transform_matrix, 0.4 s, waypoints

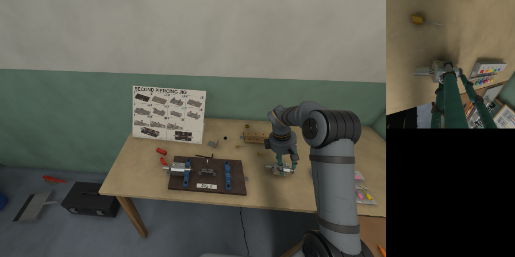R 543 -212 55, -5 -37 -93, 81 -56 18, 56. Base. Camera 25 176 714, 75 7 -66, 9 -100 0
matrix: 0.587 0.808 -0.049 0.543 0.742 -0.562 -0.366 -0.212 -0.323 0.179 -0.929 0.055; gripper: 0.056
base: 0.000 0.000 0.000

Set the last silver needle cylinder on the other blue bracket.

matrix: 0.801 0.575 -0.166 0.535 0.507 -0.799 -0.322 -0.186 -0.318 0.174 -0.932 0.086; gripper: 0.047
